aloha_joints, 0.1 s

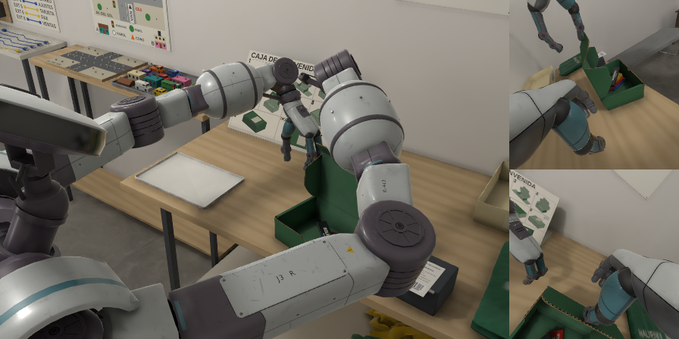R joints 122 18 -74 78 55 -85 55, 917 43 274, 1 -1 -100, 100 2 1, 59, tips 21 18 153, 29 98 155, 5 97 155. L joints 115 29 -73 41 113 -89 -68, 920 253 133, -14 -1 -99, -13 99 0, 56, tips 22 -19 153, 30 -96 155, 6 -96 155. Torso joints 366. Base. Camera 8 -675 898, 54 66 -52, 77 -63 -1
[2.009, 0.515, -1.277, 0.717, 1.973, -1.553, -1.192, 0.47, 0.022, -0.019, 0.153, 0.030, -0.096, 0.155, 0.006, -0.096, 0.155, 2.128, 0.317, -1.289, 1.361, 0.959, -1.476, 0.957, 0.49, 0.021, 0.018, 0.153, 0.029, 0.098, 0.155, 0.005, 0.097, 0.155, 0.366, 0.000, 0.000, 0.000]

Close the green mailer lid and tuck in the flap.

[2.008, 0.514, -1.277, 0.715, 1.973, -1.553, -1.193, 0.47, 0.022, -0.020, 0.153, 0.030, -0.096, 0.154, 0.006, -0.096, 0.155, 2.107, 0.358, -1.289, 1.481, 0.937, -1.507, 1.024, 0.50, 0.021, 0.018, 0.153, 0.029, 0.098, 0.155, 0.005, 0.097, 0.155, 0.367, 0.000, 0.000, 0.000]
